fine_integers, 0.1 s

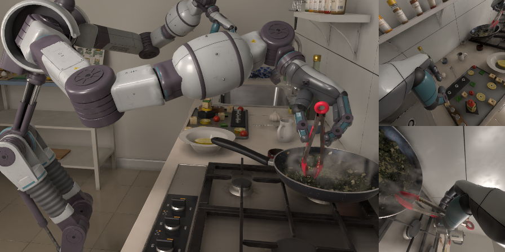R 736 -796 218, -30 -61 -73, 89 -45 1, 23, tips 22 33 153, 29 77 154, 6 75 153. L 740 103 294, -9 -14 -99, -82 57 -1, 7, tips 24 -38 133, 26 -78 135, 9 -54 93. Base. Camera 355 -1470 480, 14 94 -32, 99 -15 0
73560,-79639,21773,22198,13602,-8750,2255,2210,3292,15310,2908,7679,15386,589,7494,15262,73992,10340,29432,13858,-26477,1283,729,2446,-3823,13329,2625,-7773,13533,852,-5411,9303,0,0,0

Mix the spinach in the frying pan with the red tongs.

72695,-80832,20684,21947,13458,-9131,763,2405,6779,14111,2906,5744,14642,653,6279,14734,74017,10306,29435,13861,-26480,1272,741,2437,-3815,13328,2663,-7811,13495,851,-5414,9317,-11,0,1
